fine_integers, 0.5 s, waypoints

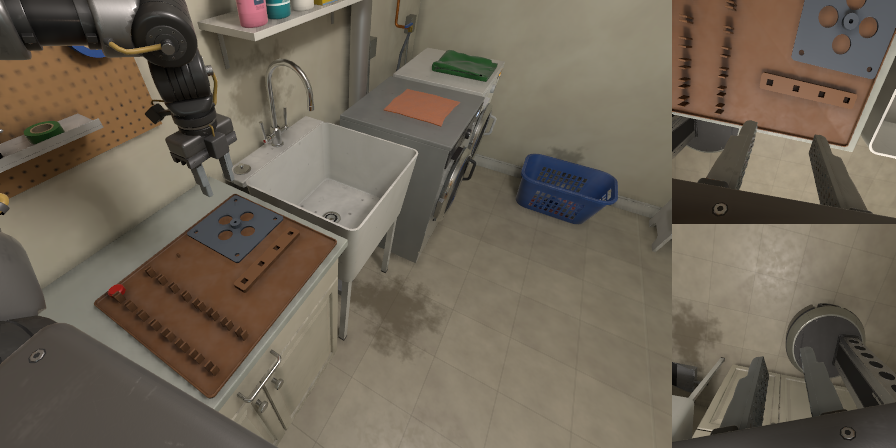R 337 -391 1199, 0 0 -100, -94 -33 0, 30. L 473 457 1199, 1 0 -100, 99 -12 1, 48. Base. Head 25 46. Camera 120 34 1590, 63 29 -72, 42 -91 0
33720,-39102,119854,-25605,18159,0,2992,47298,45665,119895,23440,20875,96,4791,0,0,0,4304,8014

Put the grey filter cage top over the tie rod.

33992,-39118,119758,-25670,18121,42,2992,47630,45654,119765,23472,20884,88,4791,7559,0,-1,4289,8027
